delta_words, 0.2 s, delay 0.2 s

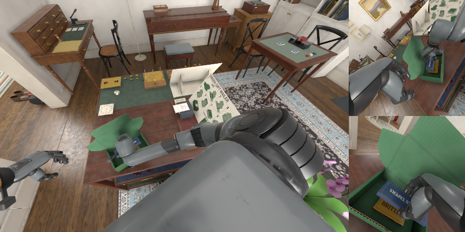R -296 721 276, 1 100 -1, -60 1 80, 41, tips 16 17 124, 26 74 125, 6 75 125, -15 75 121. L -454 507 107, 1 100 1, -15 1 -99, 31, tips 17 -23 123, 26 -71 124, 6 -71 125, -15 -71 121. Base. Head -36 55. Camera 1633, 0 82 57, 100 0 0

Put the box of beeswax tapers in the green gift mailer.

R left 7 down 59 away 1 close 15t502516497i499491499m500495499r500498499 L left 1 close 1t500500500i500500500m500500500 E501500
